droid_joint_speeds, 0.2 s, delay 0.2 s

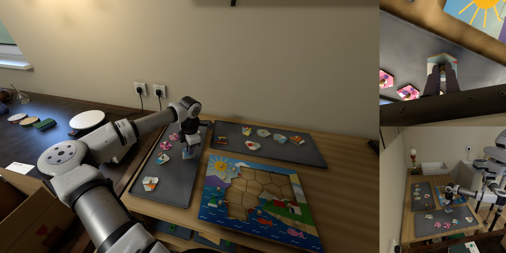R joints -67 97 88 109 83 89 14, 705 97 59, 0 0 -100, -84 -55 0, 11. Torso joints 556. Base. Camera 254 15 560, 77 14 -62, 18 -98 0

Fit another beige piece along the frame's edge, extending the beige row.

[0.34, -0.01, -0.09, 0.17, -0.04, 0.06, 1.00, 1.00, 0.000, 0.000, 0.000, 0.00]
